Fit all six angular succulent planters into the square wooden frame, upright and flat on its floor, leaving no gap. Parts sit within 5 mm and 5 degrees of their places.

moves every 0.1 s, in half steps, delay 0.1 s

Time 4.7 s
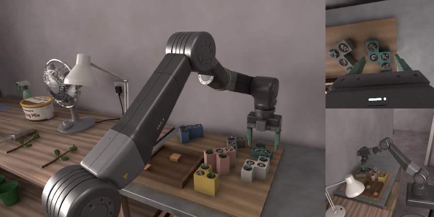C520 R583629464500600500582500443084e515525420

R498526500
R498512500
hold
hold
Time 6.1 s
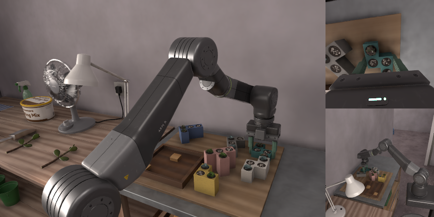C520 R583635464500600500582500443070e516527420

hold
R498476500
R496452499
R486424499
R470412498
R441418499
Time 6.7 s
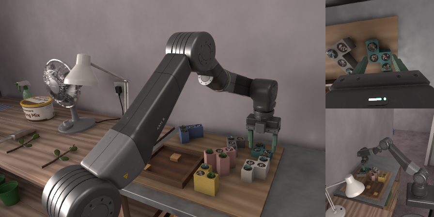C520 R582626464501600500582500443071e514522418

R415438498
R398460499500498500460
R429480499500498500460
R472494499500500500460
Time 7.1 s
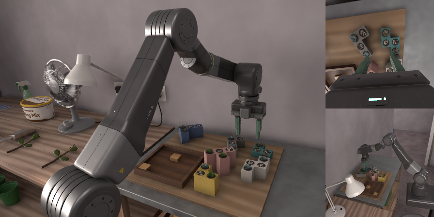C520 R563612464501600500583499444059e499506414

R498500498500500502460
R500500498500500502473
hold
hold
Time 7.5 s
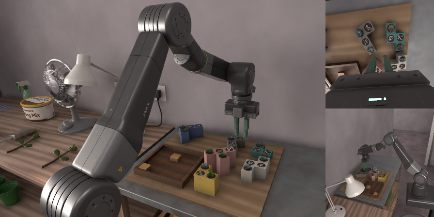C520 R562612464500600500583500444020e500506414

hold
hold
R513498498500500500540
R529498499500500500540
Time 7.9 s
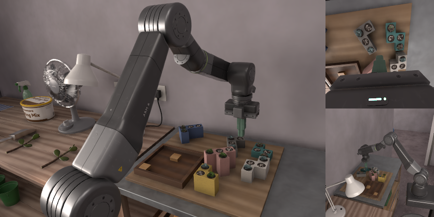C520 R562612464500600500583500444000e500506414

R553500500500500500540
R567504500500500500540
R567518500500500498540
R557534499500500498540
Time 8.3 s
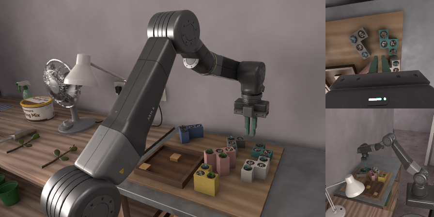C520 R573612464500600500583500444021e506512415

R537544499500500500540
R520548500500500500524
R506538499
R500526498
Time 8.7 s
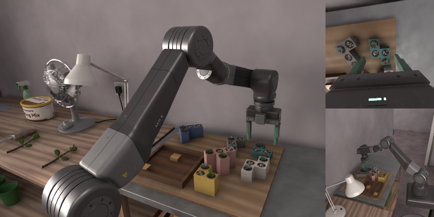C520 R582621464500600500583500444084e513521418

R498510500
hold
R496498499
hold
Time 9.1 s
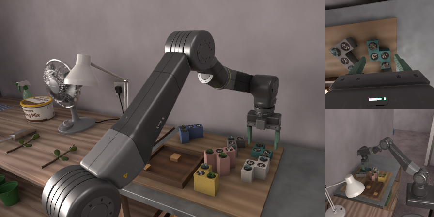C520 R583625464500600500583500444084e514523418

R498500500
R498512500
R498524498
R496532497
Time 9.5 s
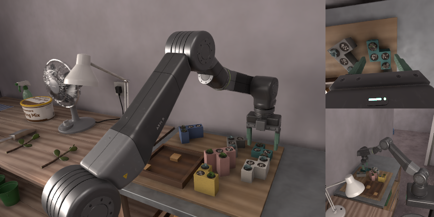C520 R582627464500600500583500444084e514523419

R496534499
R498528500
R498520500
R498510500
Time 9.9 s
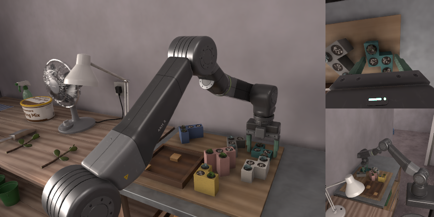C520 R582634464500600500583500444084e516526420

hold
hold
R498496498500500500460
R498496498500500500460
R498498500502500500460
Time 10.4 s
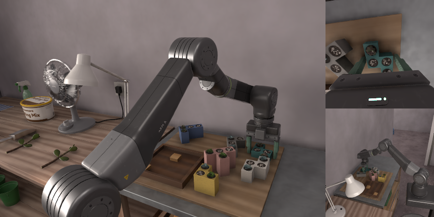C520 R582635464500600500583500444084e516527421

hold
R498498500500500498460
R498498498500500498490
R498498500500500500490
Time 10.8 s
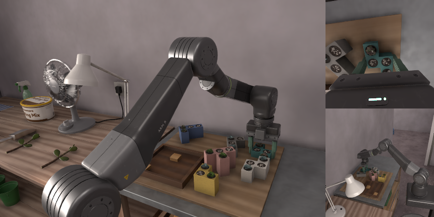C520 R582635464501600500583500444070e516527420

R498498500500500500490
hold
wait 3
R496478497
R494454499
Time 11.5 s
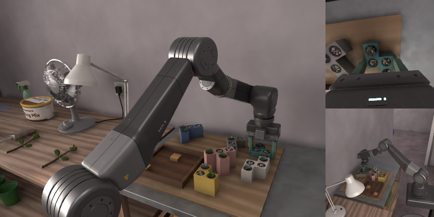C520 R582635464500600500583500444070e516527420

R486424499
R472408499
R441414499
R415436498
